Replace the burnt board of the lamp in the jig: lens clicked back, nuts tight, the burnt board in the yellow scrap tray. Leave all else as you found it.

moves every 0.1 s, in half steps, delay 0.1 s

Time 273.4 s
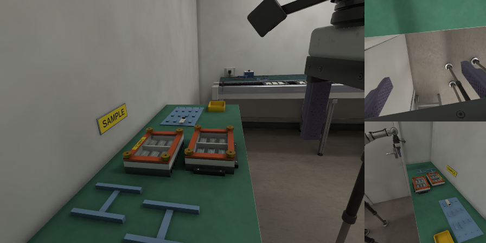C521 R542530289500600500509500600110e630489288

hold
E496510
E487534
E476561
E470577
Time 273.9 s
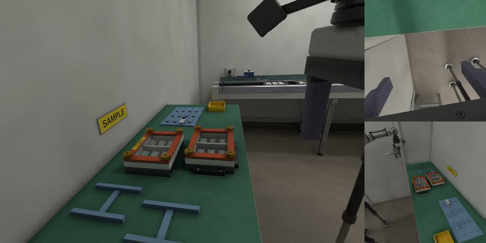C521 R542530289500600500509500600110e630489288

E473570
hold
hold
hold
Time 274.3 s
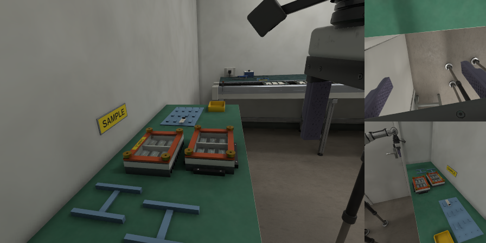C521 R542530289500600500509500600110e630489288

hold
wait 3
E506495
E525477
E552453
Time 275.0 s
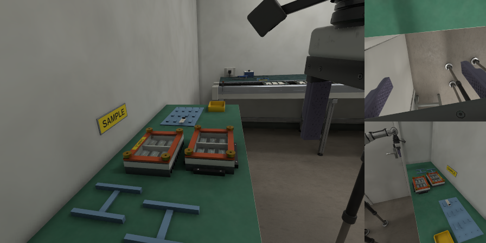C521 R542530289500600500509500600110e630489288

E572435
E571436
E549455
hold
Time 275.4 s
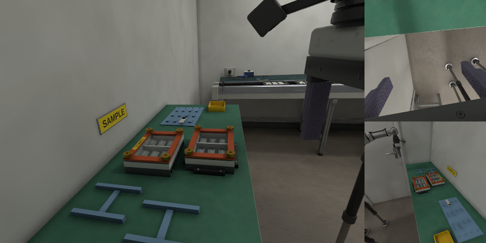C521 R542530289500600500509500600110e630489288

hold
hold
hold
hold
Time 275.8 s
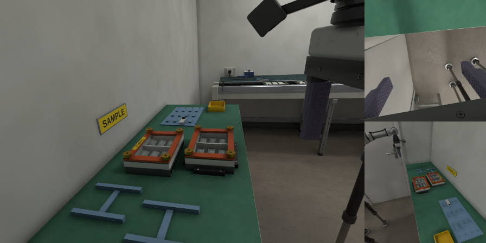C521 R542530289500600500509500600110e630489288

hold
R500498500
R500490500e500490500
R500474500e500472500
R500456500e500458500
R500446500e498452500
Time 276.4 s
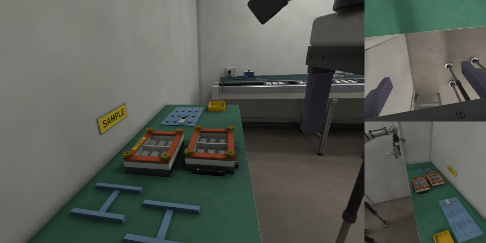C521 R542526289500600500509500600110e630486288

R500444500e499450502
R500454500e500454500
R500456500e500456500
R500458500e500458500
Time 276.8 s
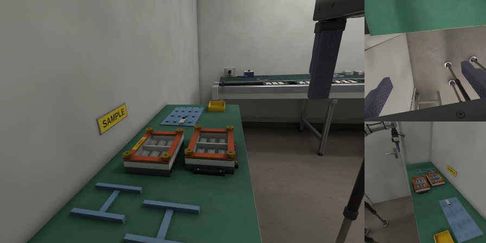C521 R542515289500600500509500600110e630476289

R500468500e501462498
R500486500e501478498
hold
hold
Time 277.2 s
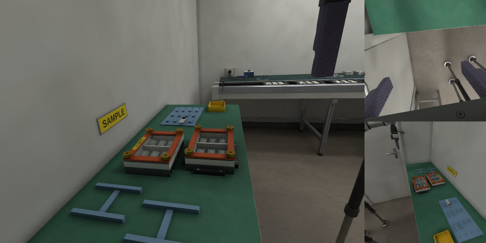C521 R542510289500600500509500600110e630469288

hold
hold
hold
B499495502
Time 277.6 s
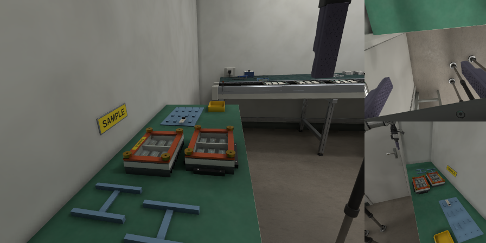C521 R542510289500600500509500600110e630469288

B496487506
B494478511
B492470515
B491464518
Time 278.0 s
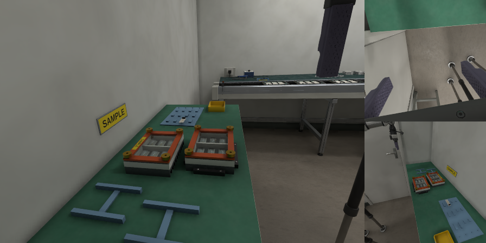C521 R546510291500600500506500600110e633469292

B490462519
B490463518
B490466517
B492472514
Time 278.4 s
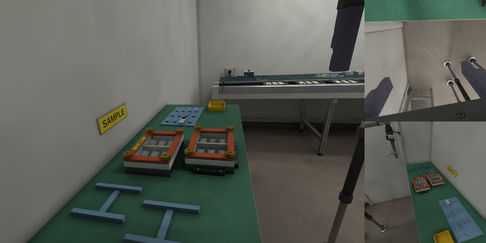C521 R555510298500600500501500600110e642469303

B494480510
B497489506
hold
hold
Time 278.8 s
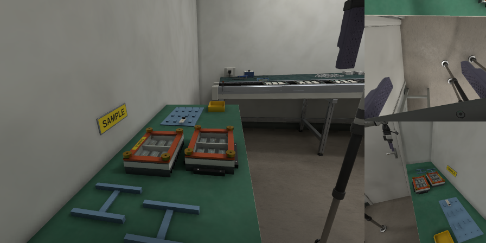C521 R560510301500600500498500600110e648469310

hold
hold
hold
hold
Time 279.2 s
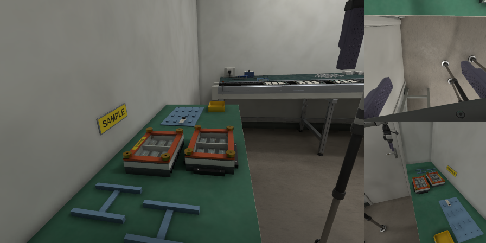C521 R560510301500600500498500600110e647469309

hold
R483512520504524499460
R466526545506552499460
R445542572508580501460e447536497
R431552586510598503500e432542501
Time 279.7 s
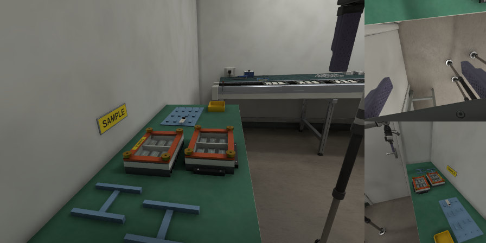C521 R556512305501600503516497599110e644472309

R426556595511608505460e422544506
R424556595509610507460e419548511
R424554595509610509464e418550517
R424554595509612509500e415546525
